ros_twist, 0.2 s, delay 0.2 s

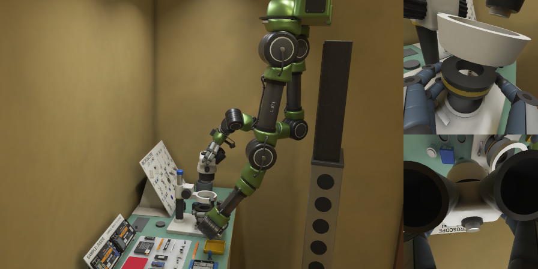R 412 -33 1073, 47 22 -85, -35 94 5, 97, tips 0 -58 145, 12 57 147, -12 57 146. L 366 84 862, 62 -76 -22, -76 -65 10, 74, tips 0 47 145, 12 -54 146, -12 -35 147. Base. Camera -105 1579 1591, 31 -92 -23, -95 -32 3

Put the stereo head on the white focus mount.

right_twist: {linear: {x: -0.056, y: 0.186, z: -0.024}, angular: {x: 0.05, y: -0.01, z: 0.04}}
right_gripper: {position: 0.083}
right_thumb: {thumb_x: 0.000, thumb_y: 0.000, thumb_z: 0.000}
right_index: {index_x: 0.000, index_y: 0.000, index_z: 0.000}
right_middle: {middle_x: 0.000, middle_y: 0.000, middle_z: 0.000}
left_twist: {linear: {x: 0.001, y: 0.002, z: 0.000}, angular: {x: 0.00, y: 0.00, z: 0.00}}
left_gripper: {position: 0.059}
left_thumb: {thumb_x: 0.000, thumb_y: 0.000, thumb_z: 0.000}
left_index: {index_x: 0.000, index_y: 0.000, index_z: 0.000}
left_middle: {middle_x: 0.000, middle_y: 0.000, middle_z: 0.000}
cmd_vel: {linear: {x: 0.000, y: 0.000}, angular: {z: 0.00}}
